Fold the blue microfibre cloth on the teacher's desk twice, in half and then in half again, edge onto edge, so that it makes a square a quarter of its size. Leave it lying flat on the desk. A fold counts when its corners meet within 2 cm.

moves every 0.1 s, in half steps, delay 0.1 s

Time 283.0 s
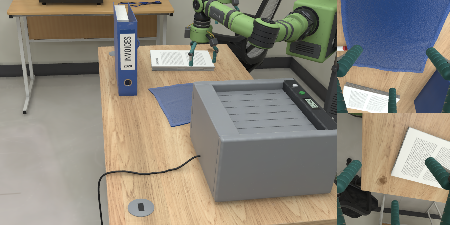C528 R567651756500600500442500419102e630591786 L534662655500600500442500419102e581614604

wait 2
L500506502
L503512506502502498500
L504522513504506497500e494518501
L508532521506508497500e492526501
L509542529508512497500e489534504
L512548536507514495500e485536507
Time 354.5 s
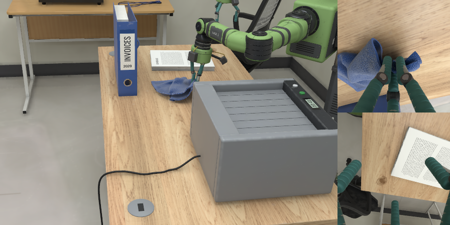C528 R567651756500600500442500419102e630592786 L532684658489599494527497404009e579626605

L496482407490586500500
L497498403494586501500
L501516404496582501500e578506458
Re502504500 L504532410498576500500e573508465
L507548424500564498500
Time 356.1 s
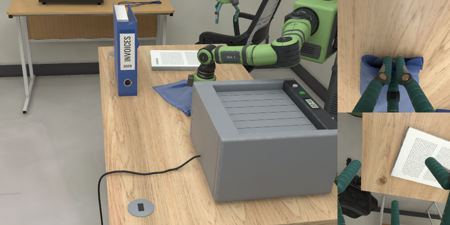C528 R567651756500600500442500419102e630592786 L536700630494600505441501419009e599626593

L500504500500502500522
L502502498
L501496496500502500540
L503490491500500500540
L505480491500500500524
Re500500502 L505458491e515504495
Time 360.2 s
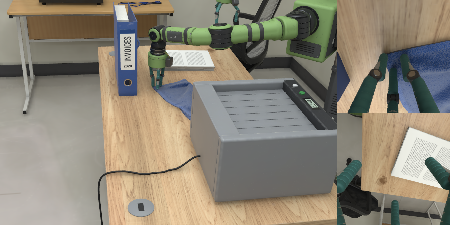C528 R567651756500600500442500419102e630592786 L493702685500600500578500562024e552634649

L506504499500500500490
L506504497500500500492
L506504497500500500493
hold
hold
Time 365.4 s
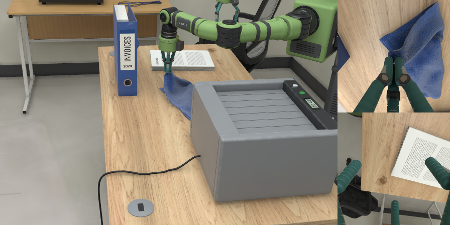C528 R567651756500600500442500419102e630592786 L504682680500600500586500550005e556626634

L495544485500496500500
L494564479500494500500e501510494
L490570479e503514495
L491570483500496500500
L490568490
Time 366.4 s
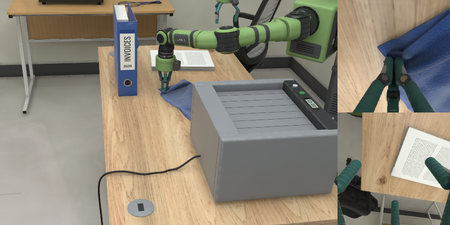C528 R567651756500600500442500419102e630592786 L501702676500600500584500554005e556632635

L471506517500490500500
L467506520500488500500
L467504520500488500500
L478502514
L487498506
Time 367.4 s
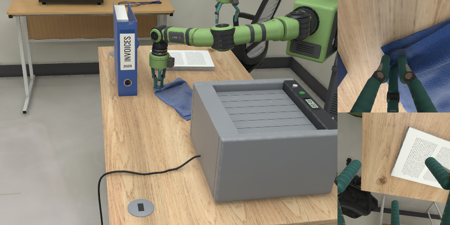C528 R567651756500600500442500419102e630592786 L495701680500600500580500561026e553632643

L502436498500504500500
L518426485500520500503
L537424469500542500505
L556434451500566500500e532470415
L569446441500582500500
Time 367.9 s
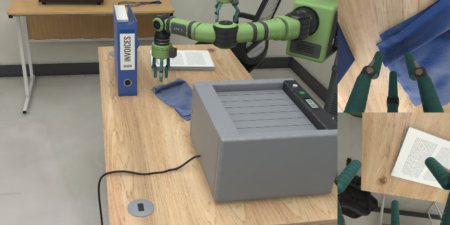C528 R567651756500600500442500419102e630592786 L498688678500600500587500550040e555628638

L578462434500594498500
L585476428500602498505
L586484426500608498500
L588488426500610498500
L592494423500610498500
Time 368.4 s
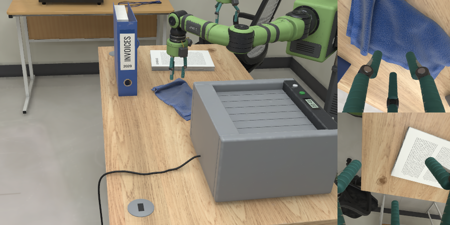C528 R567651756500600500442500419102e630592786 L514681664499600500599501485045e565625619

L597498418500608498505
L601502415500606498500e599504414
L604506413500604498500e609506418
Re502504500 L604514413500596498500e613510429
L601520415500586498500e619508440
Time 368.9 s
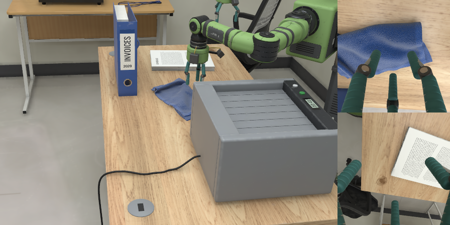C528 R567651756500600500442500419102e630592786 L534681647500600500562500422050e583625602

L590528425500570498500e613506450
L580534435500556498500e601506462
L554528458500534500500e567502478
L528516477500518500500
hold
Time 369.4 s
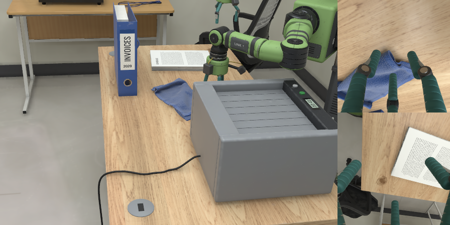C528 R567651756500600500442500419102e630592786 L550686634500600500524501403050e605627592

hold
hold
hold
L478498526500494500500
L455496557500488500500
L430494587500482500500
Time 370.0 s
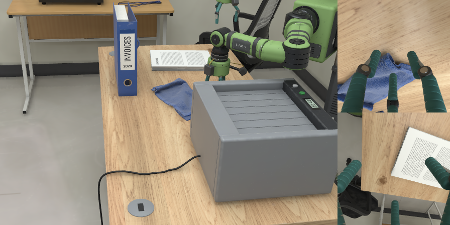C528 R567651756500600500442500419102e630592786 L550686634500600500523500403050e606627591

L419494604500480498497
L412492613500478500500
L411492617500476500500
L409492619500476502500
L409492619500476500500
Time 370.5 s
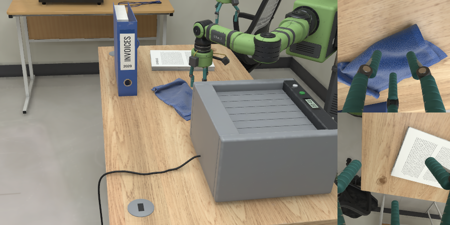C528 R567651756500600500442500419102e630592786 L536685651501600500535500406047e582626602

L409498618498476500500
Re500500500 L411506615496478499500e404496624
L412518613491480495500e410496638
L413526609487484494500
L420530601484486493500
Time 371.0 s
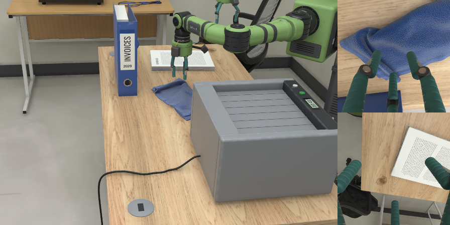C528 R567651756500600500442500419102e630592786 L518685675502600499550498413047e561626626

L430532587487488494500
L453524559491492495500
hold
hold
hold
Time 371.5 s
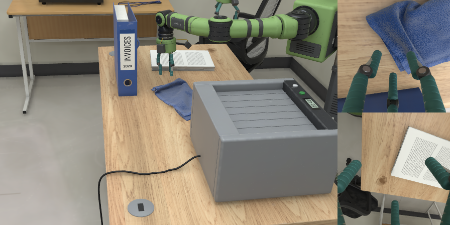C528 R567651756500600500442500419102e630592786 L504690694508599490557487419047e551627652

hold
hold
hold
L495514505
L492530512
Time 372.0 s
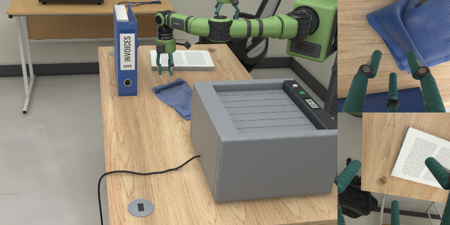C528 R567651756500600500442500419102e630592786 L504690694507599490557488419047e551627652

L490544514
L494546511
L498544502
L505540493
L508540488
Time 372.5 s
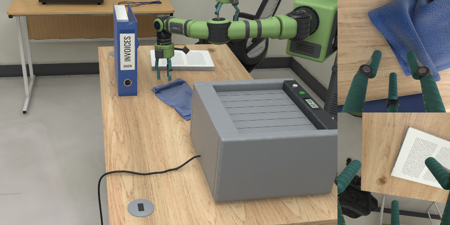C528 R567651756500600500442500419102e630592786 L502697695508599490557488419047e551631656

L510536486
L508526486
L508514486500500500489
L508504488
L510502486498500500490
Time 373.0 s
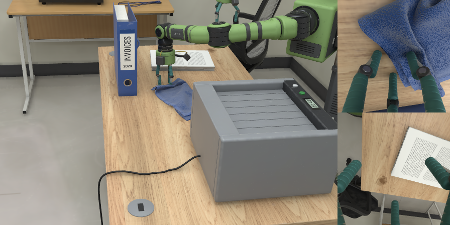C528 R567651756500600500442500419102e630592786 L504704693507599490557488419046e551633653

L510502486500500500490
L510504486500500500490
L509502484500500500490
L510504486500500500490
L506504489500500500490
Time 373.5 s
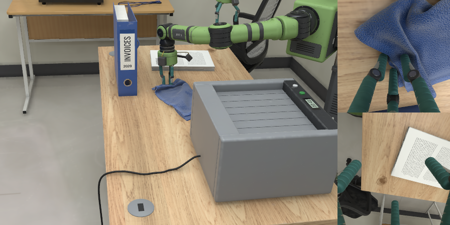C528 R567651756500600500442500419102e630592786 L506703691507599490557488419026e552633649

L505504493500500500490
L502504498500500500492
L502504498500500498492
hold
hold
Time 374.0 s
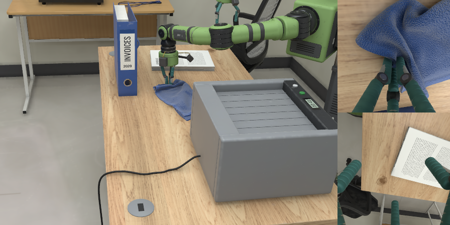C528 R567651756500600500442500419102e630592786 L507703689507599490557488419009e552633647

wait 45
L500502500
L500490498e500488498
L502476498500500500500
L505456493502504502500
L508440488507508505500
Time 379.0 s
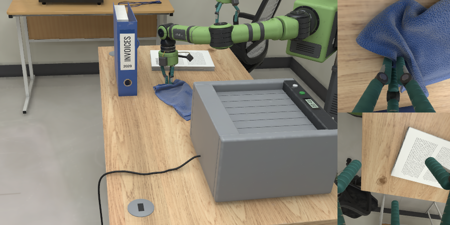C528 R567651756500600500442500419102e630592786 L506702689507599490557488419008e552632647

L513430481509510506500
L516432477509510506500
L513450481507508505500
hold
L502492498502502500500
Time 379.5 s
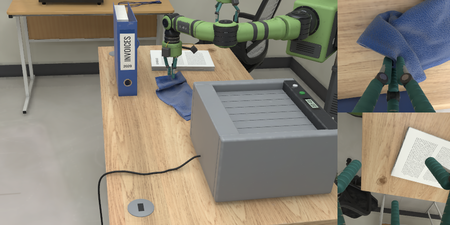C528 R567651756500600500442500419102e630592786 L509690686503600495553494415008e555627638

hold
hold
hold
L512474476502502502500
L522448453503504504500
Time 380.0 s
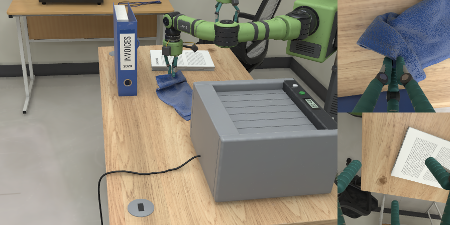C528 R567651756500600500442500419102e630592786 L509689686503600496552495415008e555627637

L532420429505506507500
L536412418507508507500
L540408414509510506500
L539408412509510506500
L541406410510510508500
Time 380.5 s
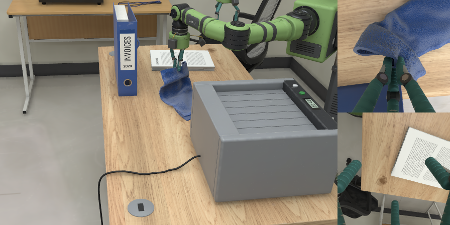C528 R567651756500600500442500419102e630592786 L515675673499600500549500413008e563624622

L543406407510510508500
L542404405508510509500
L543404407507510507500
L541402408
L542406413503504504500
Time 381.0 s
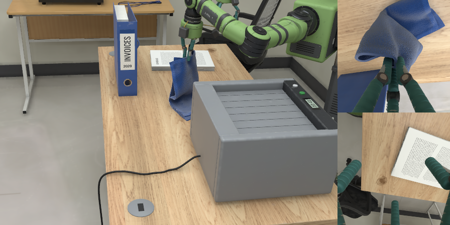C528 R567651756500600500442500419102e630592786 L523656655492600506542509410008e576623607

L533426431
Re500500500 L522450451e520492486
L513468469498500500500e515486493
Re500500500 L508476478e515478491
L509476480e515478493
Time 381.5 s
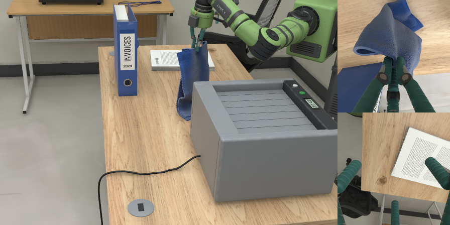C528 R567651756500600500442500419102e630592786 L529642641491599508541511409008e583622602

L509476480e519480491
L510476478e519480491
L512470474498500502500e521476490
L516460463e532462486
L517456460e534464486
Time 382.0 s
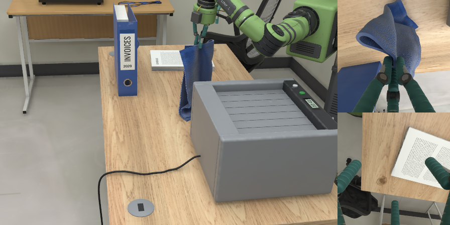C528 R567651756500600500442500419102e630592786 L531637637490599507541511409008e586618600

L515466471e523470492
L508482486
hold
hold
hold
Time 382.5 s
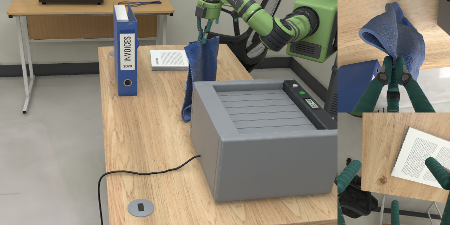C528 R567651756500600500442500419102e630592786 L534631632490599507540510409008e590613599

hold
hold
hold
hold
hold
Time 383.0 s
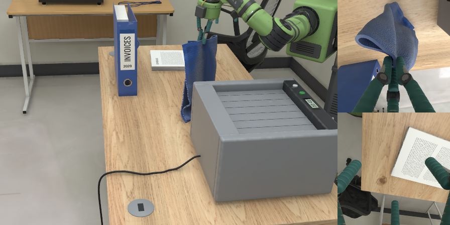C528 R567651756500600500442500419102e630592786 L534631632490599507541510409008e590613599

hold
hold
hold
hold
hold
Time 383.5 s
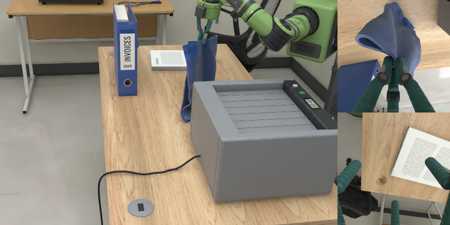C528 R567651756500600500442500419102e630592786 L534631632490599507541510409008e590613599

hold
hold
hold
hold
hold
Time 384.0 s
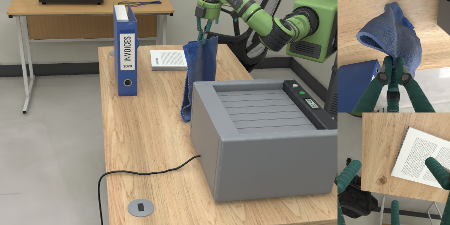C528 R567651756500600500442500419102e630592786 L534631632490599507541510409008e590613599

hold
hold
hold
hold
hold
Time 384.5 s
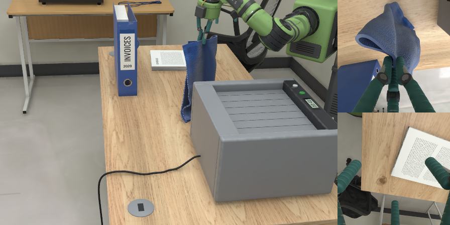C528 R567651756500600500442500419102e630592786 L534631632490599507541510409008e590613599

hold
L505480491500500502500e510482498
L509462482499500504500e520468497
L512444474497500507500e526454497
L514442475e526452499
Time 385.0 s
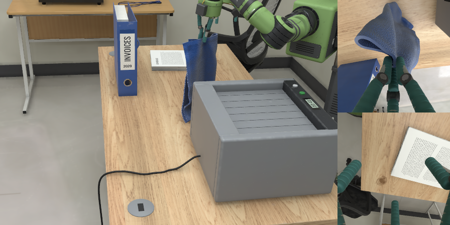C528 R567651756500600500442500419102e630592786 L534628630489599506541510409008e591611598

L509456482
hold
hold
L500498498
hold
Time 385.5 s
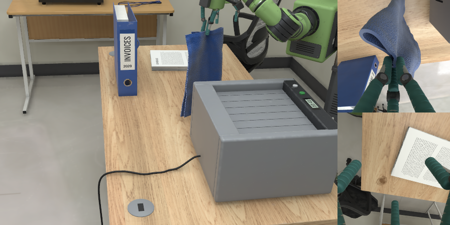C528 R567651756500600500442500419102e630592786 L536621627487599505540510409008e594605598

hold
hold
hold
hold
hold
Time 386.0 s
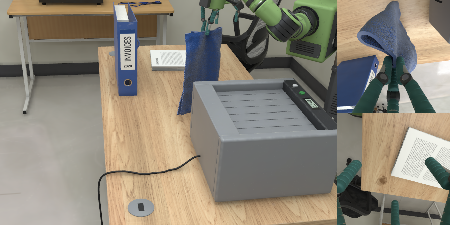C528 R567651756500600500442500419102e630592786 L536621627487599505540510409008e595605598

hold
hold
hold
hold
hold
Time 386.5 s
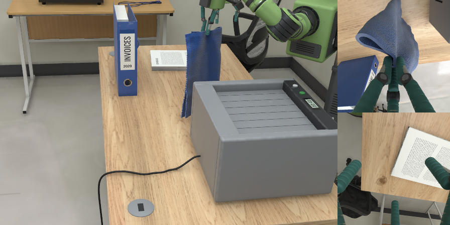C528 R567651756500600500442500419102e630592786 L536621627487599505540510409008e595605598

hold
hold
hold
hold
hold
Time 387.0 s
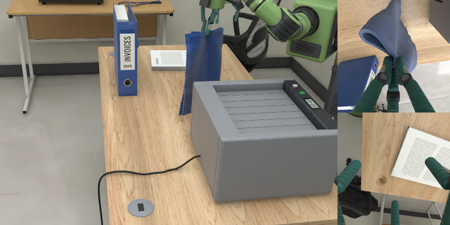C528 R567651756500600500442500419102e630592786 L536621627487599505540510409008e595605598

hold
hold
hold
hold
hold
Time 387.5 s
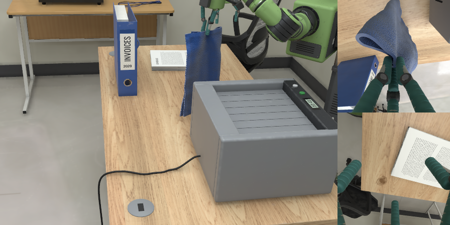C528 R567651756500600500442500419102e630592786 L536621627487599505540510409008e594605598

hold
hold
hold
hold
hold
